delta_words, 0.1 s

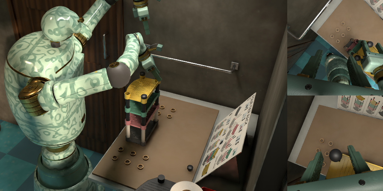R 80 799 1272, 53 85 6, 12 -1 -99, 52. L 25 635 1424, 22 98 1, 8 -1 -100, 52. Base. Camera 1114, 1 59 81, 100 -2 0

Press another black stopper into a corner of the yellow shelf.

R right 0 tipaway 0 open 1 L right 0
